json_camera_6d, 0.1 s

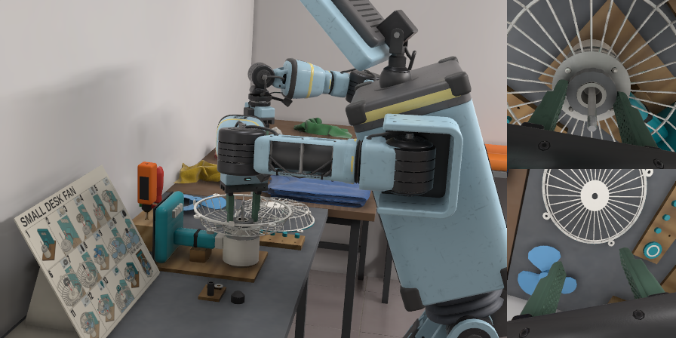R 13 -71 2214, -5 97 26, 43 25 -87, 64. L -28 121 1872, -5 96 26, -94 5 -34, 54. Base. Camera 734, 5 -96 -26
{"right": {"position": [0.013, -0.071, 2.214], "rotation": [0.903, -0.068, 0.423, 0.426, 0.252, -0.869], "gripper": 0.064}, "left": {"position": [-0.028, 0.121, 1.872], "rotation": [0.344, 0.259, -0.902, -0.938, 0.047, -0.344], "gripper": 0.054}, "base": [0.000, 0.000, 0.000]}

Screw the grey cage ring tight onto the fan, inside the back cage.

{"right": {"position": [0.013, -0.072, 2.213], "rotation": [0.903, -0.068, 0.423, 0.426, 0.252, -0.869], "gripper": 0.064}, "left": {"position": [-0.028, 0.122, 1.872], "rotation": [0.295, 0.261, -0.919, -0.954, 0.033, -0.296], "gripper": 0.048}, "base": [0.000, 0.000, 0.000]}
